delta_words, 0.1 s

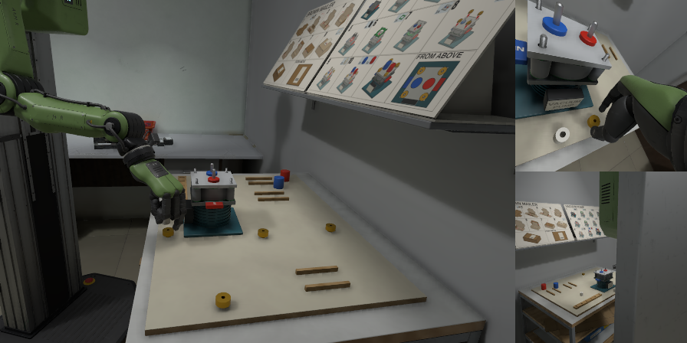R -175 326 629, 0 100 0, 88 0 -48, 19, tips 15 23 124, 15 70 125, 6 43 74, -10 40 66. Base. Camera 1193, 2 30 95, 100 -7 0

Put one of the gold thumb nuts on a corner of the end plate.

R down 5 tipaway 0 open 1t500501500i500500499m500500500r500500501 B500500500
